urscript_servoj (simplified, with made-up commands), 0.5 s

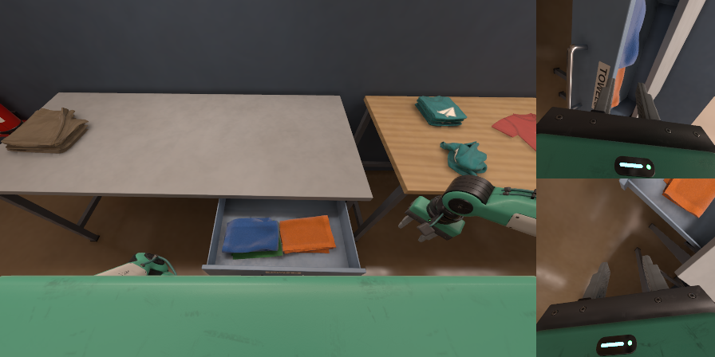R joints 61 90 -90 128 71 -67 87, 351 -441 950, -1 0 -100, 70 71 -1, 50. L joints 24 14 -120 113 -41 -115 23, 222 9 823, 86 0 -51, 51 8 86, 32. Torso joints 760. Base. Head 0 54. Camera 125 -3 1541, 58 0 -81, 0 -100 0
right: servoj([1.0603, 1.5727, -1.5788, 2.2357, 1.2317, -1.1771, 1.5132])
right: rq_move(138)
left: servoj([0.4228, 0.2507, -2.1004, 1.9723, -0.7182, -2.0030, 0.3944])
left: rq_move(181)
set_torso([0.760])
set_base([0.000, 0.000, 0.0000])
set_head([0.0002, 0.9482])

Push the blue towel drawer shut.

right: servoj([1.0602, 1.5710, -1.5789, 2.2350, 1.2310, -1.1775, 1.5141])
left: servoj([0.1803, 0.1913, -1.9373, 1.6760, -0.8898, -1.7901, 0.3038])
set_base([0.000, 0.000, 0.0001])
